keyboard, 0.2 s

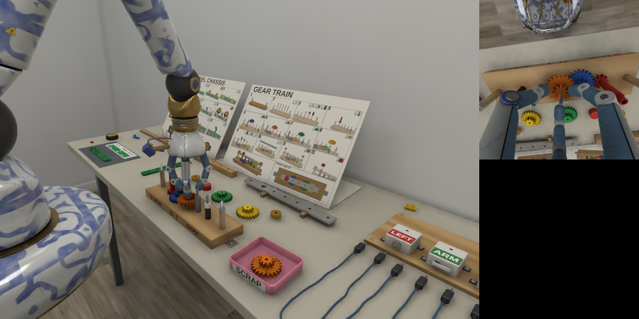R -122 342 675, 0 100 0, -6 0 100, 34, tips 0 -25 147, 21 12 146, -22 13 147. Base. Camera 415, 0 37 93, 100 -1 0

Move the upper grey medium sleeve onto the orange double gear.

> r22 z2
